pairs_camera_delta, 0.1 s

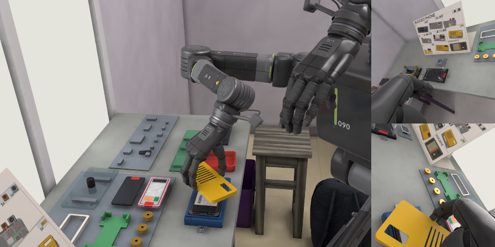R 53 137 1003, 7 89 45, -87 28 -41, 69, tips 15 4 125, 24 88 125, 7 88 125, -11 43 56, -22 41 51. L 221 -18 712, 7 89 45, 84 -30 46, 96, tips 15 12 123, 21 -106 124, 4 -106 125, -13 -107 122, -28 -104 102. Base. Camera 660, -7 -89 -45

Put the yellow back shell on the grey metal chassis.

R: position x=+3 y=-3 z=+8 rotation rx=-0.8 ry=-12.3 rz=-6.4 grip=-15 thumb thumb_x=+1 thumb_y=+14 thumb_z=+0 index index_x=-1 index_y=-7 index_z=+0 middle middle_x=+0 middle_y=-6 middle_z=+0 ring ring_x=+0 ring_y=+0 ring_z=+0 little little_x=+0 little_y=+0 little_z=+0 | L: position x=+0 y=+1 z=-1 | base forward=+0 left=+0 turn_left=+0.0
